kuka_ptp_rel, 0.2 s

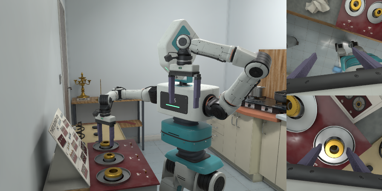R joints 73 75 -72 121 -93 93 33, 369 -336 100, 0 0 -100, 21 -98 0, 88. L joints 159 44 -110 108 -36 105 -118, 286 200 415, 0 1 -100, 0 -100 -1, 128. Torso joints 391. Base. Camera 1086 923 638, -61 -77 -18, -78 62 -1

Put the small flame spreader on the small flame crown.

R: PTP_REL {A1 1.61, A2 -0.05, A3 1.37, A4 -0.02, A5 1.86, A6 2.31, A7 0.08}
